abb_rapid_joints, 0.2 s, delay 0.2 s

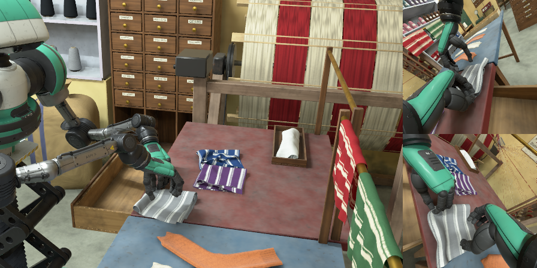R joints 82 42 -82 103 57 -51 29, 556 -37 862, 7 4 -100, 78 62 8, 48, tips 15 15 124, 21 78 125, 4 78 125, -12 79 122, -28 80 109. L joints 22 20 -17 112 51 -70 -29, 503 61 823, 15 -22 -96, -55 79 -27, 0, tips 15 -43 122, 21 -57 125, 4 -55 124, -13 -53 122, -28 -55 109. Torso joints 210. Base. Camera 845 -1105 1513, -15 91 -39, 98 18 3
T_ROB_R: MoveAbsJ [82.5,41.9,-82.4,103.5,57.5,-51.3,29.0], vmax, fine, tool0;
T_ROB_R: g_MoveTo 48.1;
T_ROB_R: Set_thumb [14.8,15.2,124.1];
T_ROB_R: Set_index [20.9,78.1,125.4];
T_ROB_R: Set_middle [4.3,78.4,125.4];
T_ROB_R: Set_ring [-12.4,78.6,121.6];
T_ROB_R: Set_little [-27.8,80.5,109.4];
T_ROB_L: MoveAbsJ [22.5,20.4,-17.0,111.6,51.0,-69.8,-28.6], vmax, fine, tool0;
T_ROB_L: g_MoveTo 0.0;
T_ROB_L: Set_thumb [15.5,-43.2,122.0];
T_ROB_L: Set_index [20.9,-57.3,125.1];
T_ROB_L: Set_middle [3.8,-55.0,123.8];
T_ROB_L: Set_ring [-12.6,-53.0,121.9];
T_ROB_L: Set_little [-28.0,-54.7,109.2];
Set_torso [209.8];
Set_base [0.0,0.0,0.0];

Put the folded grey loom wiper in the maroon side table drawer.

T_ROB_R: MoveAbsJ [85.4,34.4,-82.3,89.3,77.4,-50.4,0.6], vmax, fine, tool0;
T_ROB_R: g_MoveTo 47.7;
T_ROB_R: Set_middle [4.3,78.6,125.4];
T_ROB_R: Set_ring [-12.4,78.7,121.7];
T_ROB_R: Set_little [-27.8,80.7,109.4];
T_ROB_L: MoveAbsJ [23.3,20.3,-17.6,111.4,49.9,-71.1,-27.1], vmax, fine, tool0;
T_ROB_L: Set_thumb [16.0,-49.7,119.9];
T_ROB_L: Set_index [20.1,-51.2,122.9];
T_ROB_L: Set_middle [3.9,-55.1,123.9];
T_ROB_L: Set_ring [-12.6,-52.9,121.9];
T_ROB_L: Set_little [-27.9,-55.1,109.2];
Set_base [-0.1,-0.2,0.0];
